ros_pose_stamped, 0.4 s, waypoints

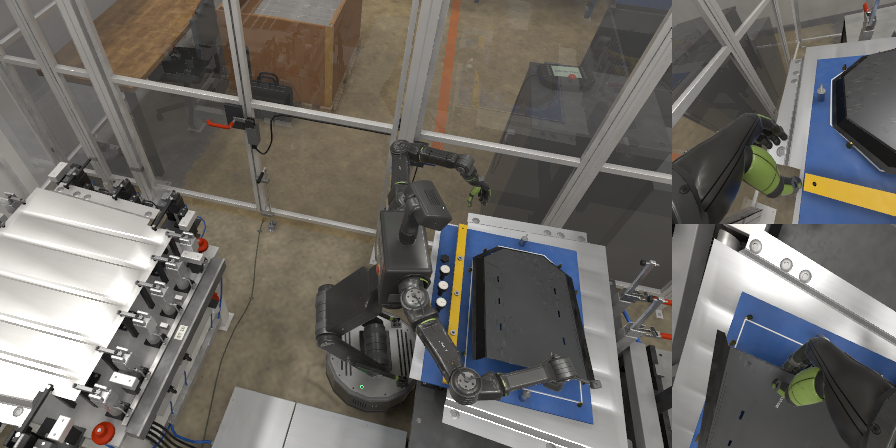R 529 -409 337, 48 70 -53, -16 -53 -83, 0, tips 20 40 124, 19 53 125, 4 53 125, -12 53 119, -31 54 110. L 397 333 351, -3 -33 -94, -94 -32 14, 59, tips 15 -9 124, 21 -84 125, 4 -84 125, -13 -85 122, -28 -87 109. Base. Camera -283 -1000 1865, 3 62 -78, 100 -1 3
right_pose: {position: {x: 0.5291, y: -0.4091, z: 0.3372}, orientation: {x: -0.855, y: 0.190, z: -0.182, w: 0.448}}
right_gripper: {position: 0.0000}
right_thumb: {thumb_x: 0.0195, thumb_y: 0.0398, thumb_z: 0.1235}
right_index: {index_x: 0.0192, index_y: 0.0532, index_z: 0.1252}
right_middle: {middle_x: 0.0043, middle_y: 0.0526, middle_z: 0.1252}
right_ring: {ring_x: -0.0120, ring_y: 0.0533, ring_z: 0.1192}
right_little: {little_x: -0.0307, little_y: 0.0540, little_z: 0.1100}
left_pose: {position: {x: 0.3970, y: 0.3329, z: 0.3515}, orientation: {x: 0.807, y: -0.566, z: 0.083, w: 0.147}}
left_gripper: {position: 0.0594}
left_thumb: {thumb_x: 0.0145, thumb_y: -0.0094, thumb_z: 0.1245}
left_index: {index_x: 0.0211, index_y: -0.0838, index_z: 0.1253}
left_middle: {middle_x: 0.0041, middle_y: -0.0838, middle_z: 0.1253}
left_ring: {ring_x: -0.0126, ring_y: -0.0846, ring_z: 0.1220}
left_little: {little_x: -0.0277, little_y: -0.0871, little_z: 0.1092}
base: {forward: 0.0000, left: 0.0000, turn_left: 0.000}

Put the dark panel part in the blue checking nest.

right_pose: {position: {x: 0.5273, y: -0.4094, z: 0.3027}, orientation: {x: -0.863, y: 0.160, z: -0.136, w: 0.459}}
right_thumb: {thumb_x: 0.0196, thumb_y: 0.0623, thumb_z: 0.1143}
right_index: {index_x: 0.0195, index_y: 0.0382, index_z: 0.1185}
right_middle: {middle_x: 0.0043, middle_y: 0.0455, middle_z: 0.1222}
right_ring: {ring_x: -0.0112, ring_y: 0.0497, ring_z: 0.1183}
right_little: {little_x: -0.0249, little_y: 0.0458, little_z: 0.1072}
left_pose: {position: {x: 0.3653, y: 0.3502, z: 0.3348}, orientation: {x: 0.717, y: -0.697, z: 0.006, w: 0.012}}
left_thumb: {thumb_x: 0.0146, thumb_y: -0.0095, thumb_z: 0.1245}
left_index: {index_x: 0.0210, index_y: -0.0840, index_z: 0.1253}
left_middle: {middle_x: 0.0042, middle_y: -0.0839, middle_z: 0.1253}
left_ring: {ring_x: -0.0126, ring_y: -0.0848, ring_z: 0.1221}
left_little: {little_x: -0.0275, little_y: -0.0863, little_z: 0.1093}
